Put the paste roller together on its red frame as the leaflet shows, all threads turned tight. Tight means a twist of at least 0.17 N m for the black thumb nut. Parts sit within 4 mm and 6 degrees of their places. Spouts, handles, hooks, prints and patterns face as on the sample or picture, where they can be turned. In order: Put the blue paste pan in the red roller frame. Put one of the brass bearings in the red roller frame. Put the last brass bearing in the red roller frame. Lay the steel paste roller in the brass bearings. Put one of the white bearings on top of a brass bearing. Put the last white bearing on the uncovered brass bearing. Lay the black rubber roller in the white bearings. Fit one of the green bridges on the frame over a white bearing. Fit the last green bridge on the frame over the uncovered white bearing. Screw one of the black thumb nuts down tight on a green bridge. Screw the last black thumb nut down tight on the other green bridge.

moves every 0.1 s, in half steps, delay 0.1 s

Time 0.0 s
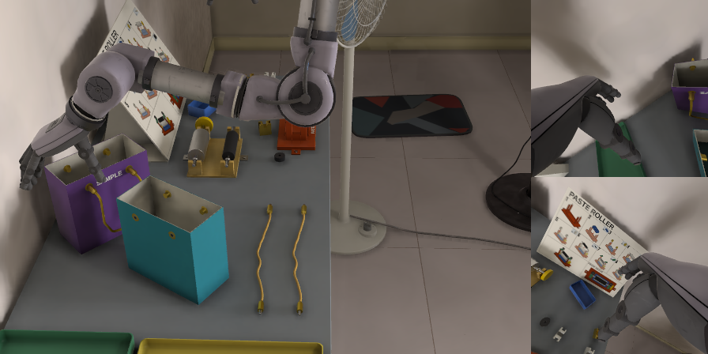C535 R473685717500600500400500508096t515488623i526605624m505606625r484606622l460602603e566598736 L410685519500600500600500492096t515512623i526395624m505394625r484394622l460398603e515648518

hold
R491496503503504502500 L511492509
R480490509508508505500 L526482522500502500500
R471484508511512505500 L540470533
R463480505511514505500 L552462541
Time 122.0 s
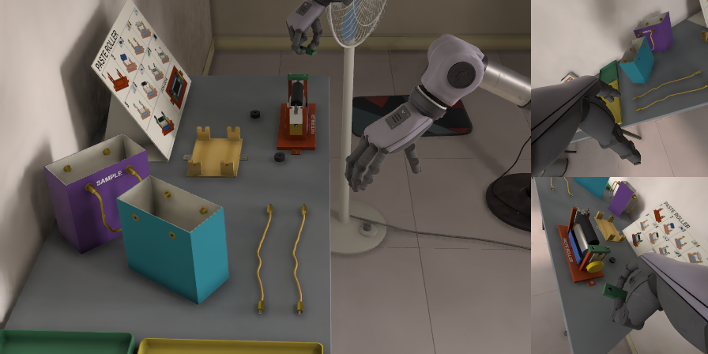C535 R521728728500600500419500441007t515530608i522559610m505545563r488543555l472540551e610640742 L548688522500600500598500520096t515512623i526395624m505394625r484394622l460398603e646670539

R499496498
hold
R500500500
B501501500
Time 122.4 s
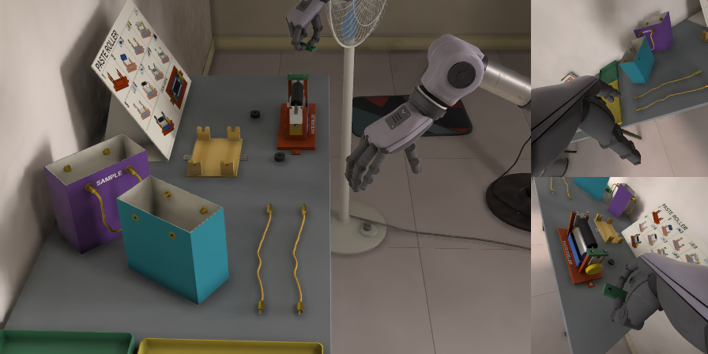C535 R521726727500600500419500441007t516530608i522559610m505545563r488543555l472540551e609638744 L548688522500600500598500520096t515512623i526395624m505394625r484394622l460398603e646670539

B505507500
B511519500
B518532500
B525542500
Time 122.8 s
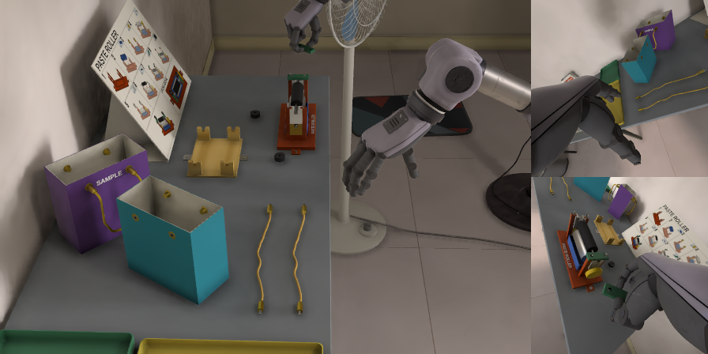C535 R519726722500600500419500441007t516530608i522559610m505545563r488543555l472540551e608638740 L546688516500600500598500521096t515512623i526395624m505394625r484394622l460398603e645670535

B529547500
B530550500
B528548500
B524541500
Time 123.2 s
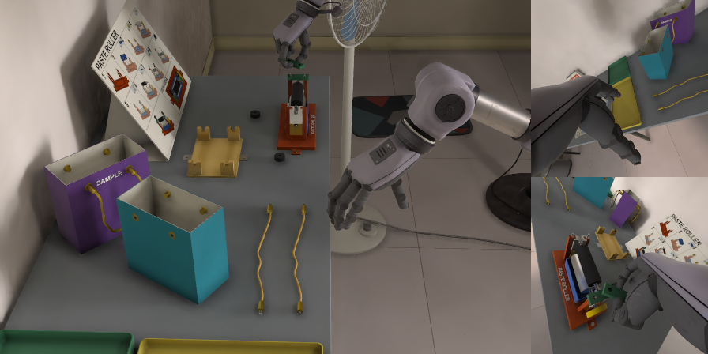C535 R511726699500600500419500441007t516530608i522559610m505545563r488543555l472540551e600638718 L538688493500600500598500520096t515512623i526395624m505394625r484394622l460398603e637670514

B518530500
B512518500
hold
hold
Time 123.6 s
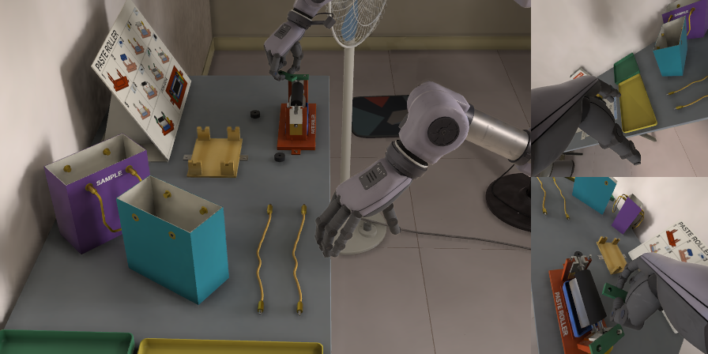C535 R506726685500600500419500441007t516530608i522559610m505545563r488543555l472540551e595638703 L533688479500600500598500520096t515512623i526395624m505394625r484394622l460398603e632670498

hold
hold
hold
hold
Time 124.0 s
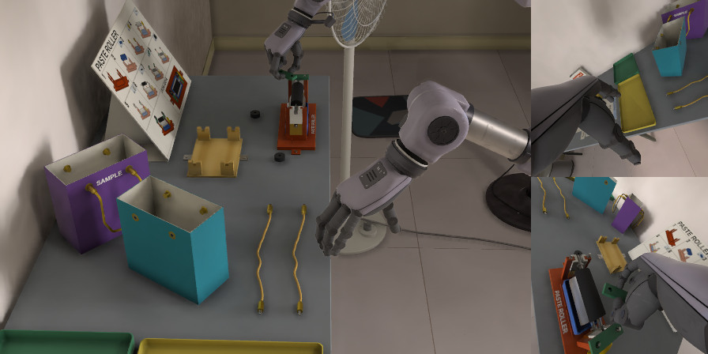C535 R506726686500600500419500441007t516530608i522559610m505545563r488543555l472540551e595638703 L534688480500600500598500520096t515512623i526395624m505394625r484394622l460398603e632670498

R504500486500490500500
R505502469500478500500
R507504459500472500500
R509504455500468500500
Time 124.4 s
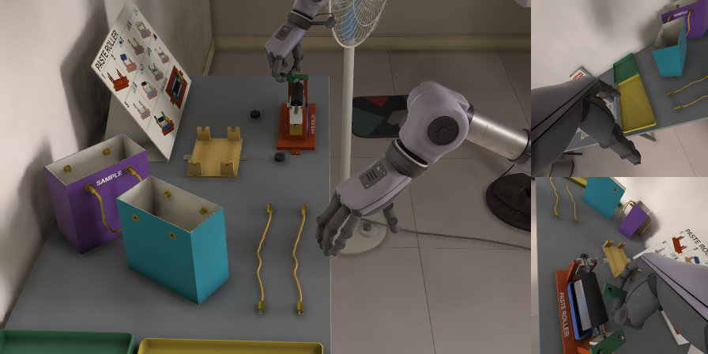C535 R507727682500600500426500433007t516530608i522559610m505545563r488543555l472540551e595639702 L534688480500600500598500520096t515512623i526395624m505394625r484394622l460398603e632670498

R509504452500466500500
R509504452500466500500
R510504454499468498500
R510504454499466498500
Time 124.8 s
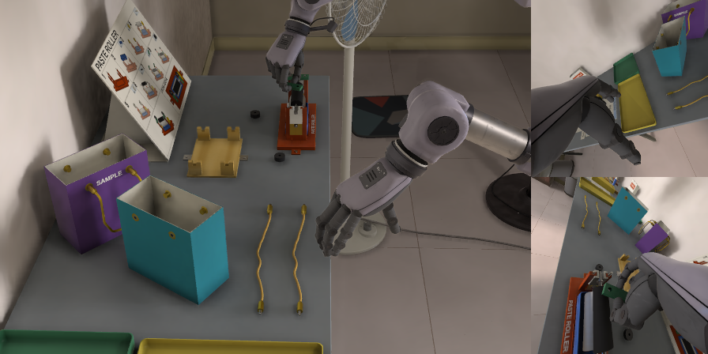C535 R509728672500600500445500416007t516530608i522559610m505545563r488543555l472540551e594644698 L534688480500600500598500520096t515512623i526395624m505394625r484394622l460398603e632670498

R511506451500466500500
R508504454500468500500
R507504462500474500500
R504502478500482500500
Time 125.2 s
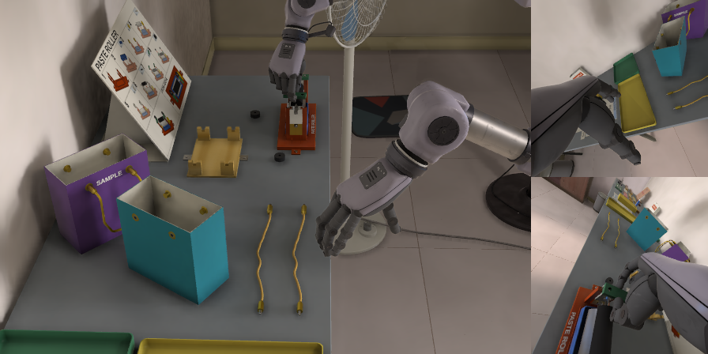C535 R511729662500600500467500405007t516530608i522559610m505545563r488543555l472540551e592651691 L534688480500600500598500521096t515512623i526395624m505394625r484394622l460398603e632670498

R502502487t500506498
R502500496500498497500
R502500499
R500500500500500500500
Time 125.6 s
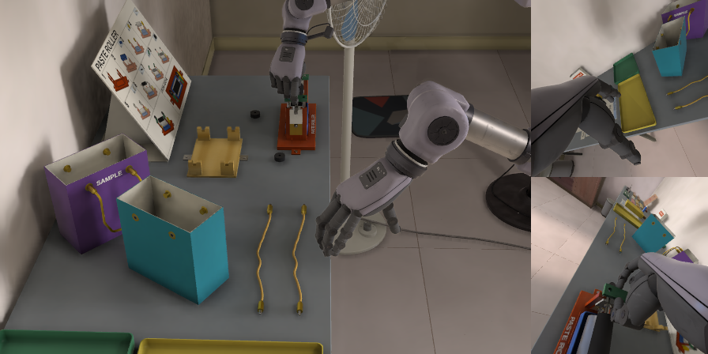C535 R512729659501600500473500404007t515530608i522559610m505545563r488543555l472540551e591654688 L534688480500600500598500520096t515512623i526395624m505394625r484394622l460398603e632670498

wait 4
R501500502
hold
hold
hold
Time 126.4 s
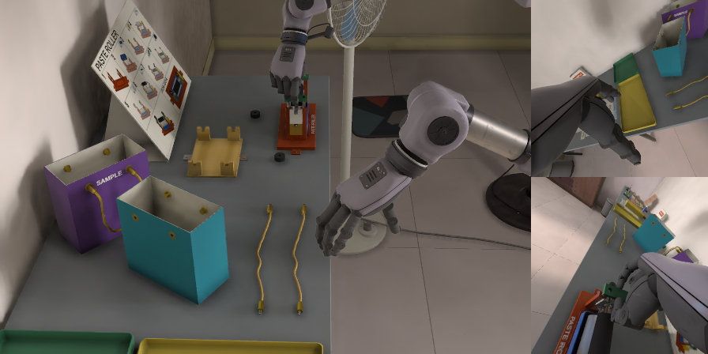C535 R512729659500600500473500404007t515530608i522559610m505545563r488543555l472540551e591653689 L534688480500600500598500520096t515512623i526395624m505394625r484394622l460398603e632670498

R500506500
R500510500498502501500
R500512500
R500512500500500500500
hold
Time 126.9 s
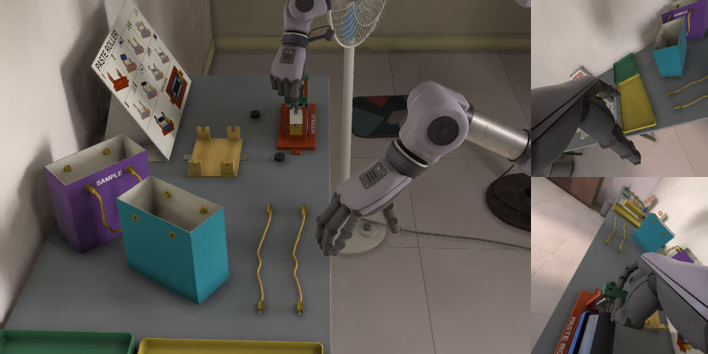C535 R512731659500600499472499404007t515530608i522559610m505545563r488543555l472540551e591654688 L534688480500600500598500520096t515512623i526395624m505394625r484394622l460398603e632670498

hold
hold
R500504500
R500508500
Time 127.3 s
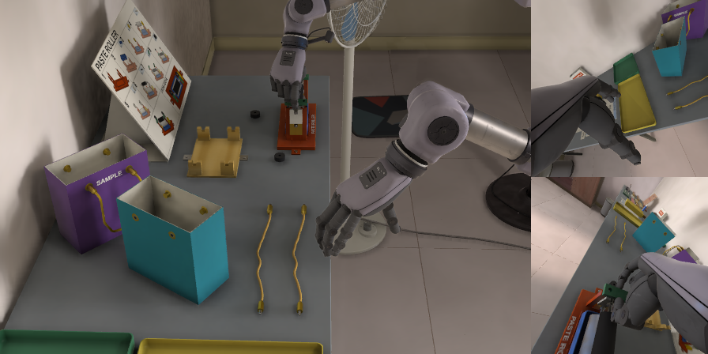C535 R512732659500600500472500404007t515530608i522559610m505545563r488543555l472540551e591655687 L534688480500600500598500520096t515512623i526395624m505394625r484394622l460398603e632670498

R500510500
R500510500
hold
hold
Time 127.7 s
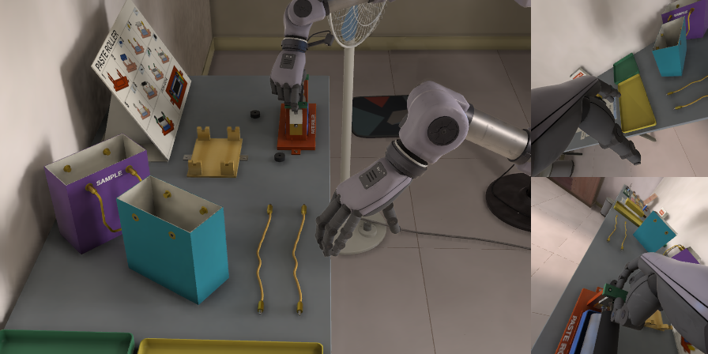C535 R512734659500600500472500404007t515530608i522559610m505545563r488543555l472540551e591656686 L534688480500600500598500520096t515512623i526395624m505394625r484394622l460398603e632670498

hold
Rt501503499i500497498
Rt500501500i500499500
Rt500499500i500501500
Rt500499500
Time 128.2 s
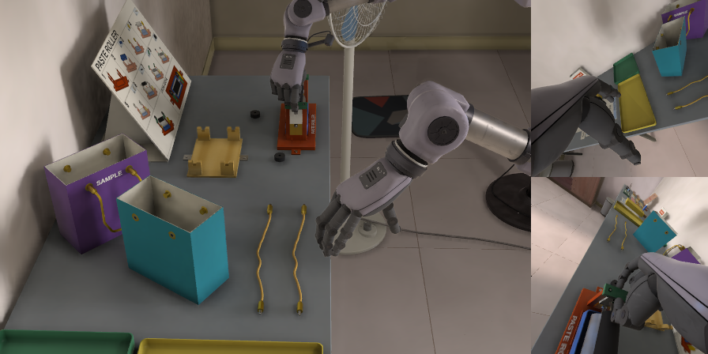C535 R512734659500600500472500404008t514530608i522560610m505545563r488543555l472540551e591656685 L534688480500600500598500520096t515512623i526395624m505394625r484394622l460398603e632670498

Rt500499500i500501500
Rt500499500i500501500
Rt500495500i500505500m500500501r500500501
Rt501494500i501506500m500499505r500498505l500499504
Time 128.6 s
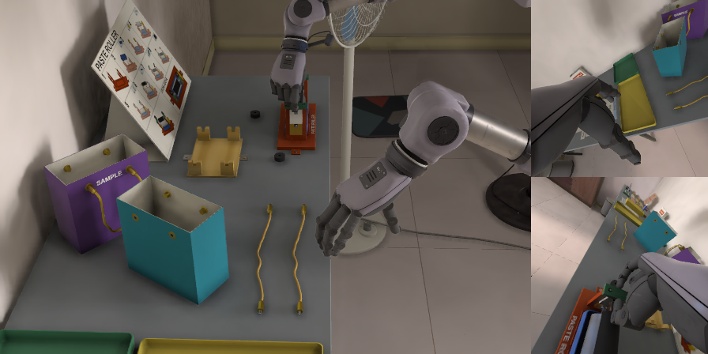C535 R512734659500600500472500404010t514528608i522562610m505545563r488543555l472540551e591656685 L534688480500600500598500520096t515512623i526395624m505394625r484394622l460398603e632670498

Ri500504499m500500506r500497506l501497505
Rm500500506r500498507l501498506
Rt501498501m500500506r500499505l500499505
Rm500499505r500500504
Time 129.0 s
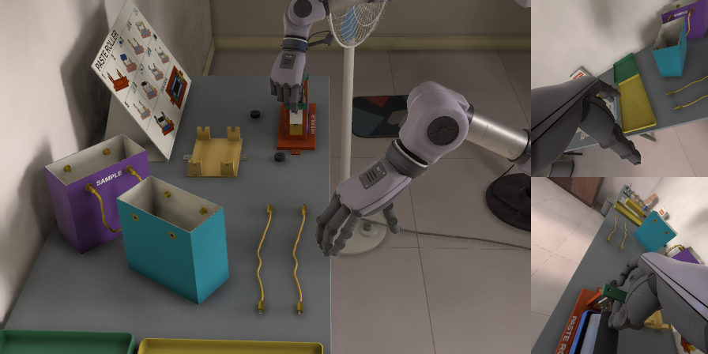C535 R512734659500600500472500404017t515524608i523566609m505544570r489540563l473537557e591656685 L534688480500600500598500520096t515512623i526395624m505394625r484394622l460398603e632670498

Rl500500502
Rt500499501
hold
R500498500
R501486502t500500501
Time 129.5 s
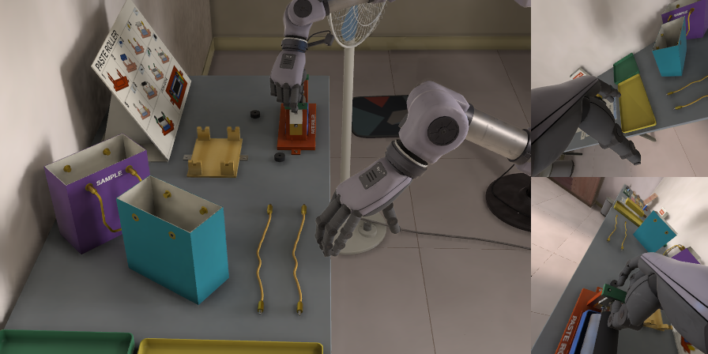C535 R512734659500600500472500404016t516524608i523566609m505543574r489540566l473538559e591656685 L534688480500600500598500520096t515512623i526395624m505394625r484394622l460398603e632670498

R500472500
R498460501t500502500
R498458501t499503499
R500468500
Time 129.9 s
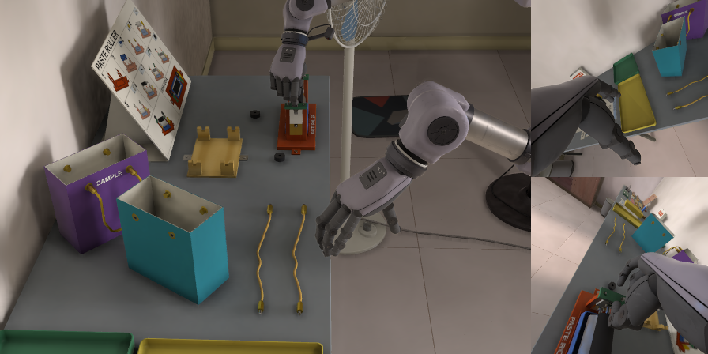C535 R512728659500600500472500404016t516524609i523566609m505543574r489540566l473538559e591653689 L534688480500600500598500520096t515512623i526395624m505394625r484394622l460398603e632670498

R500478497
hold
R500498500
hold
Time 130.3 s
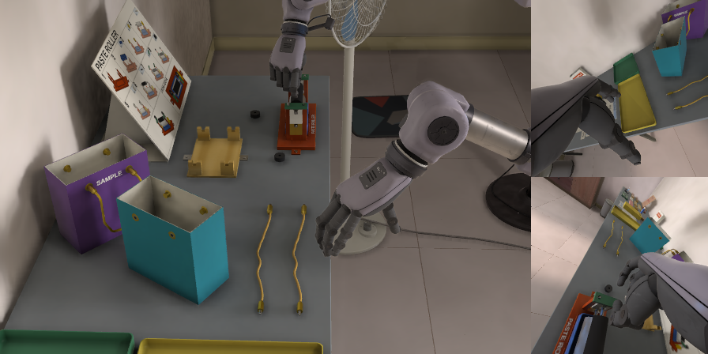C535 R512723659500600500472500404014t515526608i523566609m505543574r489540566l473538559e592649693 L534688480500600500598500520096t515512623i526395624m505394625r484394622l460398603e632670498

hold
Ri500501501
Rt500497504i500506508m500500507
Rt500485514i501519516m500505526
Rt500473516i503531514m500530545
Rt500469509i502527506m500552541
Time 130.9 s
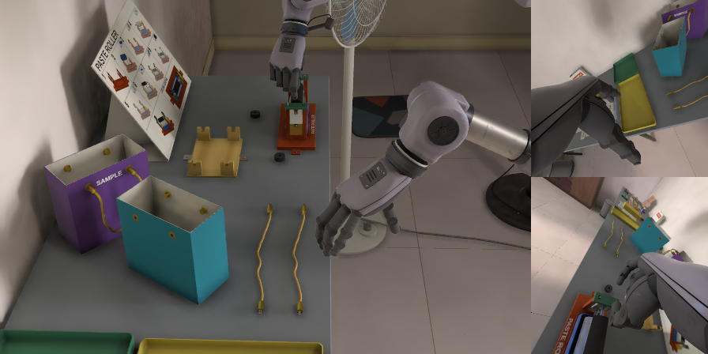C535 R512723659500600500472500404023t515522614i523575619m505543584r489540566l473538559e592649693 L534688480500600500598500520096t515512623i526395624m505394625r484394622l460398603e632670498

Rt501478501i502518498m500552522
Ri501507498m500535505
Rt500494499m500516500
hold
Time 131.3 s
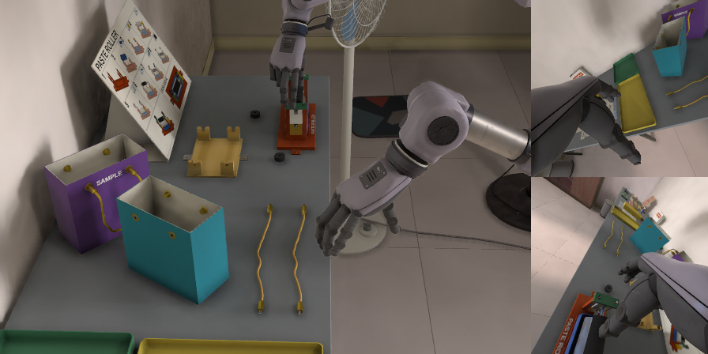C535 R512723659500600500472500404096t515491623i526605624m505600626r489540566l473538559e592649693 L534688480500600500598500520096t515512623i526395624m505394625r484394622l460398603e632670498

hold
R492498488500492500500t500508501i499493501m500497500
R483498475500484500500t500512501i499490501m500493500
R477498467500482500500t500512501i499489501m500490500
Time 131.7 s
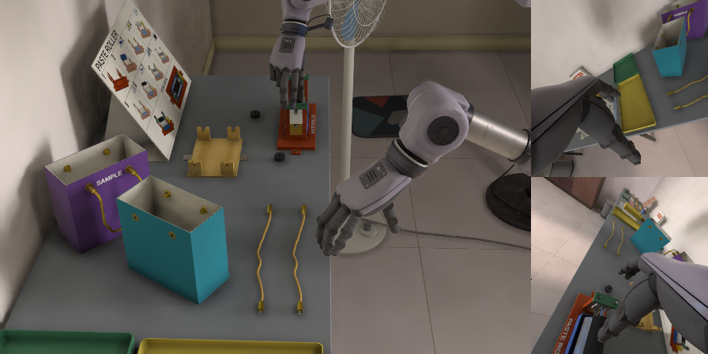C535 R511723658500600500475500403096t515490623i526603625m505605625r489540566l473538559e591650692 L534688481500600500598500520096t515512623i526395624m505394625r484394622l460398603e632670498

R478500466500482500500t500510500i499490500m500489500
R478500466500480500500t500509500i499490500m500489500
R477502464500480500500t500510500i499490500m500490500
R477508464500478500500t500511500i499490500m500490500
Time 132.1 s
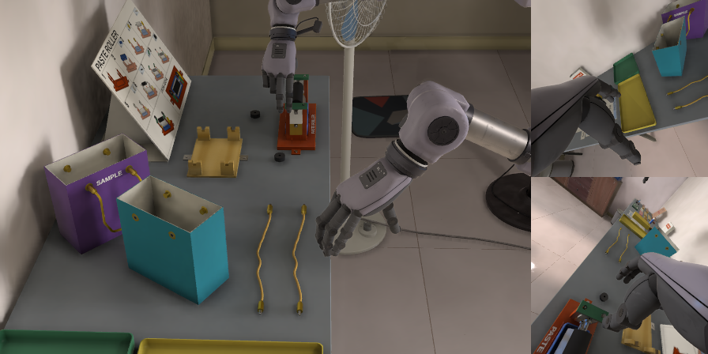C535 R507723651500600499489499401071t515504624i524589625m505592625r489540566l473538559e585658682 L534688480500600500598500521096t515512623i526395624m505394625r484394622l460398603e632670498

R480514467502476499500t500511500i499490500m500489500
R481520472502476499500t500504500i500495500m500490500
R482526476500476500500t500503500i500496500m500495500
R487532479500478500500t500499500i500499500m500499500
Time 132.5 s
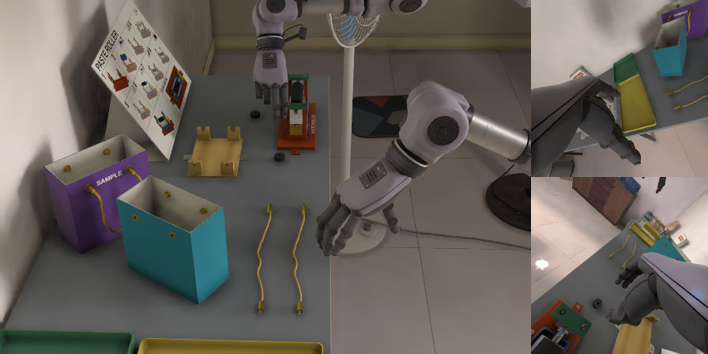C535 R502726644501600500506500400047t515516624i523577626m505578625r489540566l473538559e576664670 L534688480500600500598500521096t515512623i526395624m505394625r484394622l460398603e632670498

R491536484501478502500t500506499i500496499m500498499r500500499l500500499
R494538490501478502500t499500500i500499500m500498500r500500501l500500501
R495538491500480500500t500501500i500499500m500499500r500500501l500500501
R495532494500484500500i500501500
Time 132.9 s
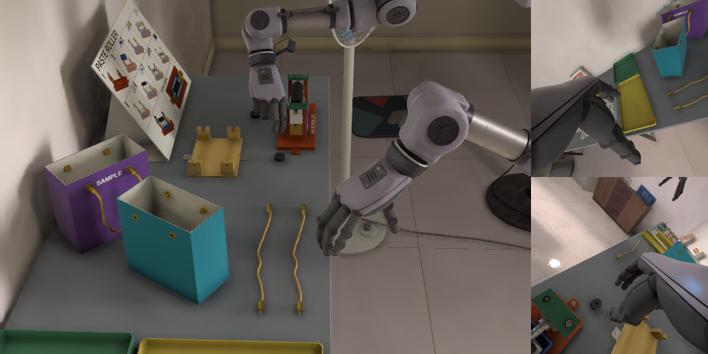C535 R500734640500600500524500403041t515519624i523574625m505575625r489540565l473538559e568666659 L534688480500600500598500521096t515512623i526395624m505394625r484394622l460398603e632670498

R498526494500488500500t500501500
R497516497503494500500
hold
R500502500500498500500
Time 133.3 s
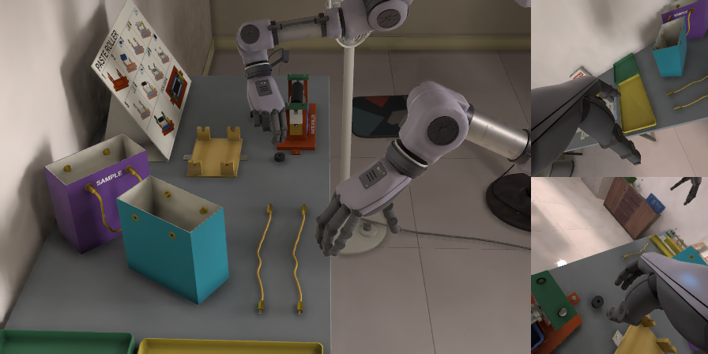C535 R499739639500600500532500405042t515518624i523575625m505575625r489540566l473538560e563666654 L534688480500600500598500520096t515512623i526395624m505394625r484394622l460398603e632670498

hold
hold
R507514502
R514532504
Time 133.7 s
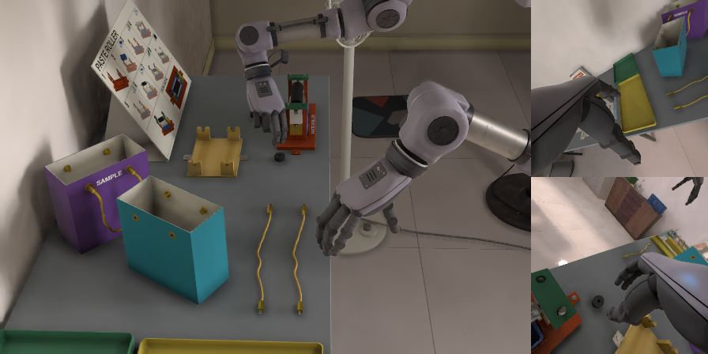C535 R499740639500600500533500406042t515519624i523575625m505575625r489540566l473538560e562666654 L534688480500600500598500520096t515512623i526395624m505394625r484394622l460398603e632670498

R517542504
R511542504
R505542503501500502500
R503540500
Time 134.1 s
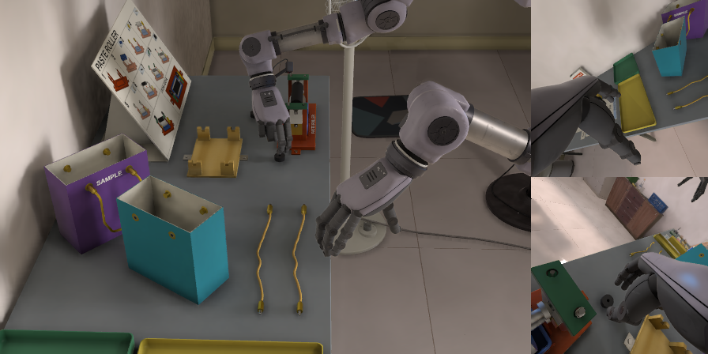C535 R502748640500600500533499406042t515519624i523575625m505575625r489540566l473538560e562666652 L534688480500600500598500520096t515512623i526395624m505394625r484394622l460398603e632670498

R500534500
R500526500
R500516500
hold
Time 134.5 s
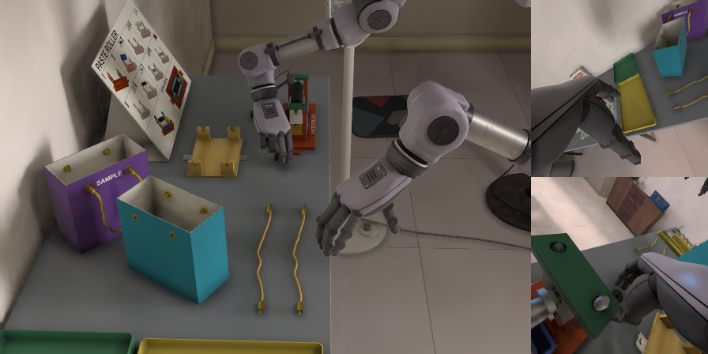C535 R502755640500600500533500406042t515519624i523575625m505575625r489540566l473538560e557664649 L534688480500600500598500520096t515512623i526395624m505394625r484394622l460398603e632670498

hold
hold
Rt500501500i500499500m500498500
Rt500504500i500496500m500495500
Rt500504500
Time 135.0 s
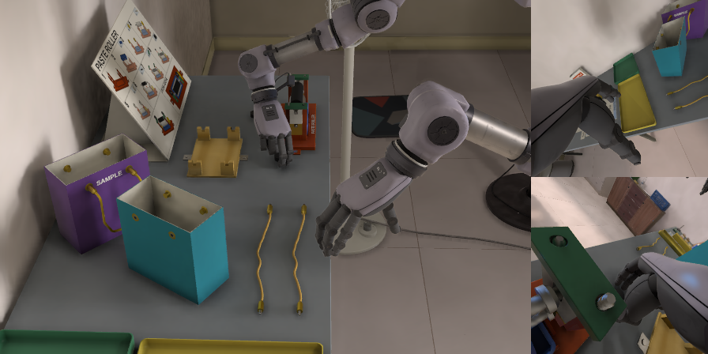C535 R502756640500600500533500406040t515519624i523574625m505574625r489540566l473538560e556664648 L534688480500600500598500520096t515512623i526395624m505394625r484394622l460398603e632670498

Rt500504500i500496500m500495500
Rt500504500i500496500m500495500
Ri500496500m500495500
Rt500504500i500496500m500495500
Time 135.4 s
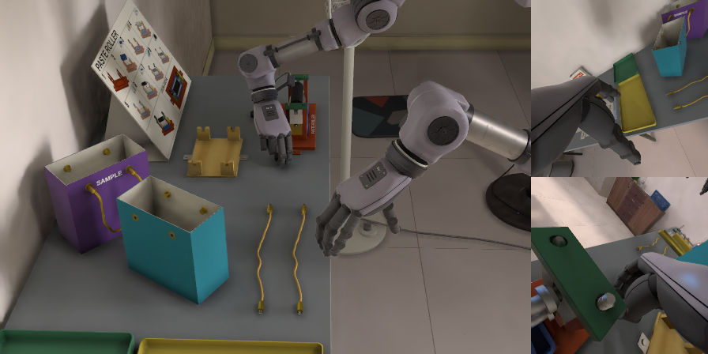C535 R502756640500600500533500406029t515524624i522569625m505568625r489540566l473538560e556664648 L534688480500600500598500520096t515512623i526395624m505394625r484394622l460398603e632670498

Rt500504500i500496500m500495500
Rt500504500i500496500m500495500
Rt500499500i500496500m500499500
Ri500496500
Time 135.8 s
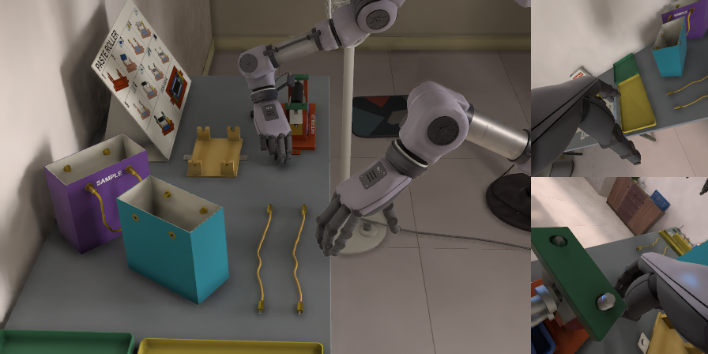C535 R502756640500600500533500406022t515527625i522564625m505563626r489540566l473538560e556664648 L534688480500600500598500520096t515512623i526395624m505394625r484394622l460398603e632670498

Rt500502499i500501500m500499499
Rt501511498i500498499m500495498r500500499l500500499
Rt501518495i500495498m500492497r500500497l500500497
Rt501519495i499492498m500490497
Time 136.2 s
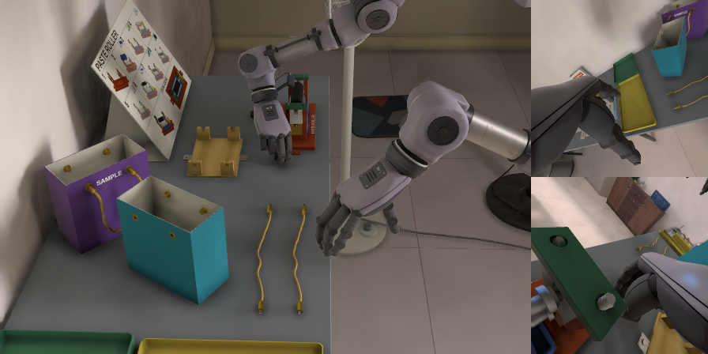C535 R502756640500600500533500406020t515528624i522564625m505563625r489540566l473538559e556664648 L534688480500600500598500520096t515512623i526395624m505394625r484394622l460398603e632670498

Ri499491497m500490496r500500497l500500497
Rr500500497l500500498
Rt501513497i499493498m500492497r500500497l500500498
Rm500492497r500500497l500500498
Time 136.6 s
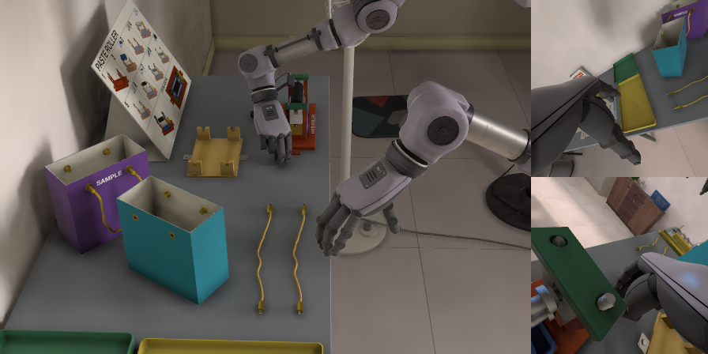C535 R502756640500600500533500406019t515529624i522563625m505562625r489540562l473538556e556664648 L534688480500600500598500520096t515512623i526395624m505394625r484394622l460398603e632670498

R498496501t502514496r500501497l500500498
R498478501l500501498
R500456500r500501497l500501498
R501430502
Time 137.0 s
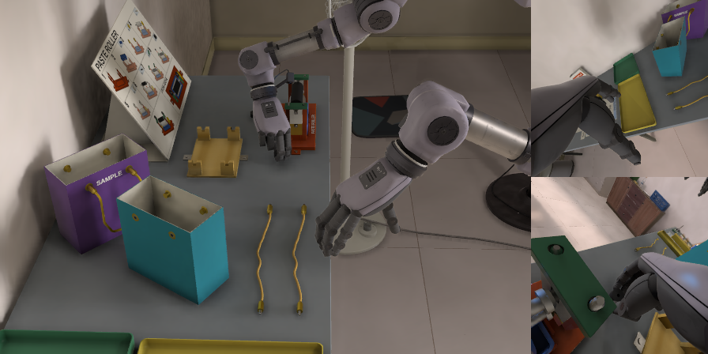C535 R502753640500600500533500406019t516528624i522563625m505562625r488541558l473538553e558665649 L534688480500600500598500520096t515512623i526395624m505394625r484394622l460398603e632670498

R501410502t501516495m500491496r500501498l500501498
R501400502t501518495i499491498m500490496r500501499
R502400506t501520494i499490497r500502499l500501499
R511420531499496498500
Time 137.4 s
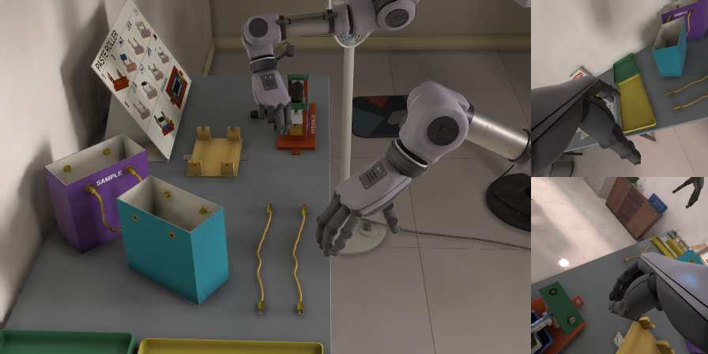C535 R502733640499600501533501406019t515529624i522563625m505562625r488542556l472539551e568667657 L534688480500600500598500520096t515512623i526395624m505394625r484394622l460398603e632670498

R520448560499492498500m500489495l500501500
R523476575499490498500
R522496574499490498500
R516504555499494498500t502517495i499492497m500491496
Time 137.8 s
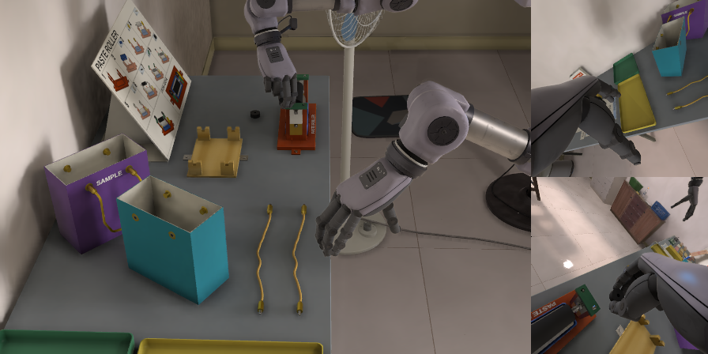C535 R506724653500600500539501408018t515529624i522563625m505561625r488543555l472540551e572662671 L534688481500600501598500520096t515512623i526395624m505394625r484394622l460398603e632670498

R510504536500496500500t501514496i500494498m500493497
R506502519
R502502506500498500500
hold
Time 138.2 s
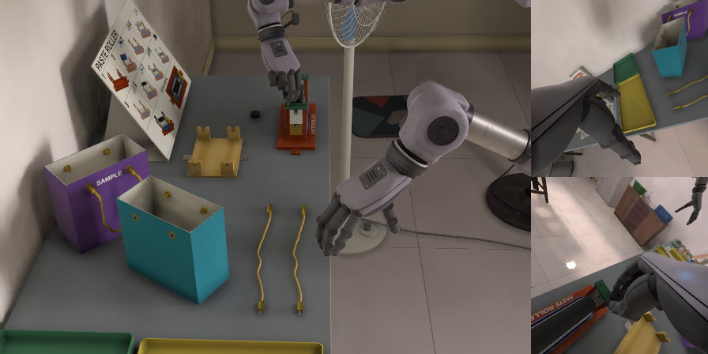C535 R508724660500600500541500409019t515529624i522563625m505562625r488543555l472540551e573659677 L534688480500600500598500520096t515512623i526395624m505394625r484394622l460398603e632670498

hold
hold
R500504500
R500510500
R500514500
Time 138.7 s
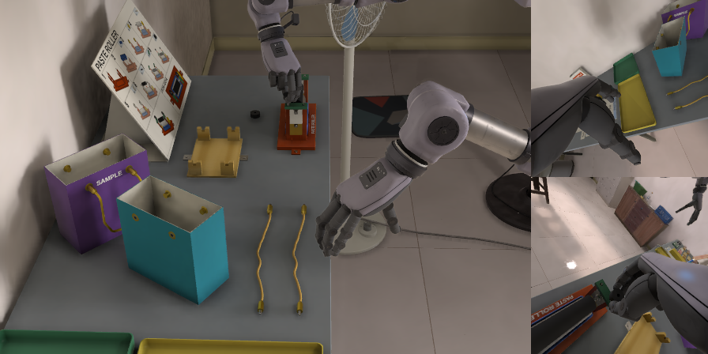C535 R508725660500600500542500409019t515529624i522563625m505562625r488543555l472540551e573659676 L534688480500600500598500520096t515512623i526395624m505394625r484394622l460398603e632670498

R500512500
R500506500
hold
hold
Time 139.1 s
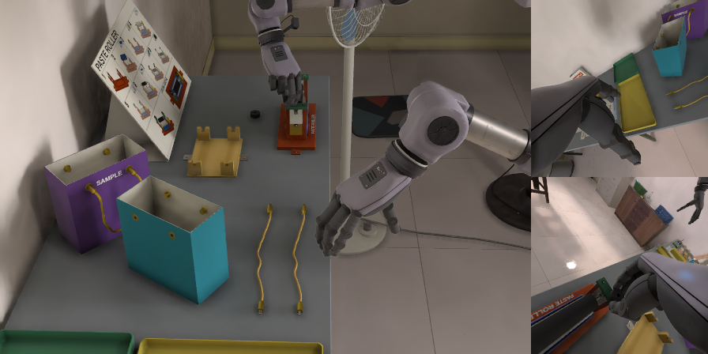C535 R508727660500600500542500409019t515529624i522563625m505562625r488543555l472540551e572660675 L534688480500600500598500520096t515512623i526395624m505394625r484394622l460398603e632670498

R500502500500528500500
R500500500500560500500
R501500502500586500500i499492498m500492497
R500500500500598500500t502517495i499491497m500490496
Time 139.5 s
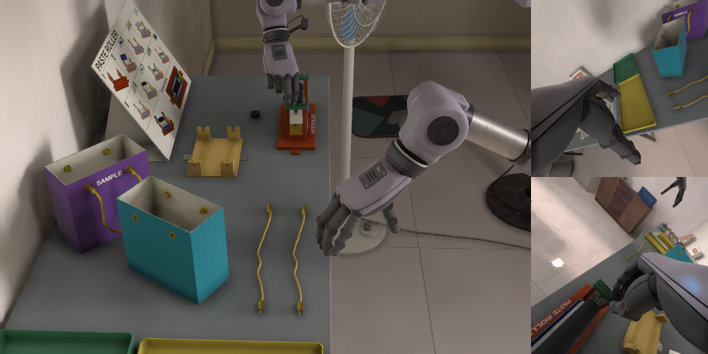C535 R508727660500600500514500401019t515529624i522563625m505562625r488543555l472540551e577658680 L534688480500600500598500520096t515512623i526395624m505394625r484394622l460398603e632670498

R500500500500608500500t502519494i499490497
R500502500500608503500t502520494m500489496
R502500499500606503500
R502500499500602503500
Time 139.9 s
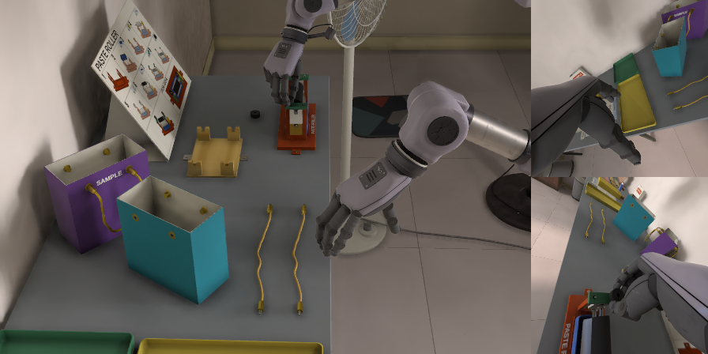C535 R508727660501600501439501421018t515529624i522563625m505562625r488543555l472540551e594653689 L534688480500600500598500520096t515512623i526395624m505394625r484394622l460398603e632670498

R500502500500602503500
R502500499501606502500
R499500498501606502500
R499502498501608502500
